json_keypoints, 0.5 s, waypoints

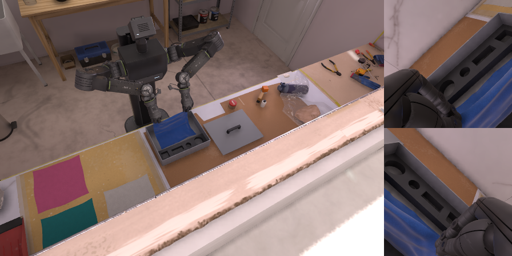R 460 -77 151, 0 5 -100, 100 7 0, 0, tips 13 37 105, 18 41 105, 7 43 108, -10 38 102, -24 40 92. L 459 94 151, 0 -5 -100, -100 6 0, 0, tips 13 -33 105, 18 -38 104, 5 -40 106, -11 -38 102, -24 -40 92. Base. Camera 1214 -343 1248, -47 31 -83, 47 88 7
{"right": {"points": [460.0, -82.8, 270.6, 450.0, -77.5, 150.8, 469.9, -76.2, 150.8], "thumb": [12.6, 37.0, 105.3], "index": [17.7, 40.9, 105.1], "middle": [6.9, 43.1, 107.7], "ring": [-10.4, 38.2, 102.0], "little": [-23.6, 39.6, 91.8]}, "left": {"points": [458.8, 100.2, 271.1, 448.5, 94.5, 151.3, 468.5, 93.3, 151.3], "thumb": [13.2, -32.9, 104.9], "index": [17.7, -38.1, 104.1], "middle": [4.7, -39.6, 106.1], "ring": [-10.8, -38.3, 102.4], "little": [-23.5, -39.5, 91.9]}, "base": [0.0, 0.0, 0.000]}

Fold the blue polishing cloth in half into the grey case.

{"right": {"points": [466.8, -83.2, 238.0, 455.6, -77.6, 118.3, 475.5, -76.5, 118.1], "thumb": [15.6, 62.7, 93.0], "index": [16.3, 27.5, 98.6], "middle": [4.7, 32.0, 101.4], "ring": [-10.4, 39.0, 102.4], "little": [-23.5, 39.6, 91.8]}, "left": {"points": [464.6, 100.3, 238.4, 454.4, 94.5, 118.6, 474.3, 93.4, 118.6], "thumb": [15.5, -57.5, 93.5], "index": [16.0, -27.6, 99.2], "middle": [4.0, -31.5, 101.6], "ring": [-10.7, -38.8, 102.3], "little": [-23.4, -39.5, 91.9]}}
